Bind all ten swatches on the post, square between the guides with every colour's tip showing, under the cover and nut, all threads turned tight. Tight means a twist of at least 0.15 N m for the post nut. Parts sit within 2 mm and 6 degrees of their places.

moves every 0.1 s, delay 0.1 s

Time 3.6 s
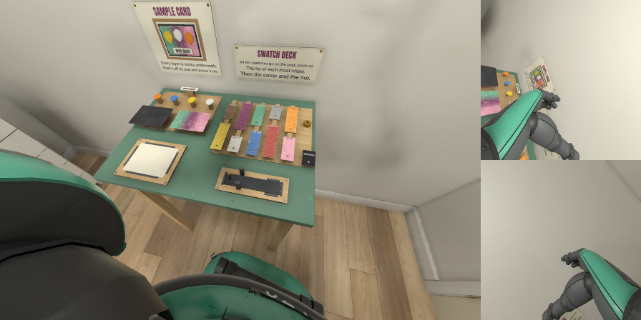C555 R569497319452504587587489549096t515488623i521606624m504606625r487607622l472604602e608567230 L492503347568506573571472436087t515512623i518395624m504425618r488421621l473409608e401477272 E523547

Lm502531457r502539446l506553457
Lm501510474l503525454
Ll500503474
Lr501500495l500499491
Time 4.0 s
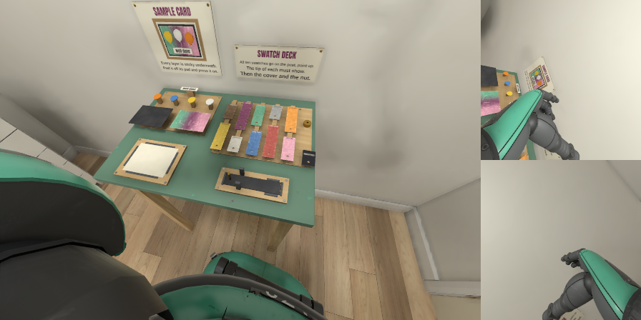C555 R569497319452504587587489549096t515488623i521606624m504606625r487607622l472604602e608567230 L492503347568506573571472436072t515512623i515395624m506456576r490460569l479462565e401477272 E523547

Ll500499497
Li500502501r500500499l501500497
L499502502496500498500t500494502i500512502
L497506505489499495500t500489501i500517499
L495510509482498493500t500489501i500514497
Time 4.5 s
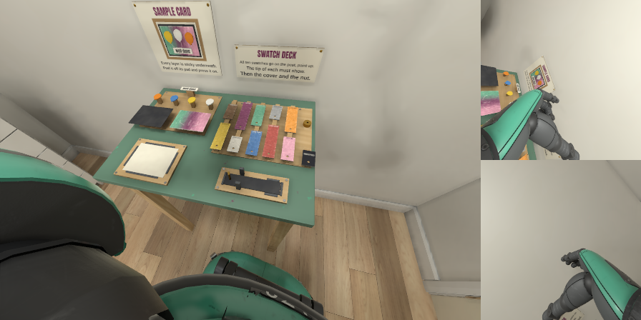C555 R569497319452504587587489549096t515488623i521606624m504606625r487607622l472604602e608567230 L492503348568507573571469437065t515510624i515402626m506456575r490460566l479461560e400478272 E523547

L495512512477497491500t500489500i500510490
L495515513473495489500t500491496i501510484
L495519514470494487500t500489489i501511486
L495522515467491486500t500488483i500505492
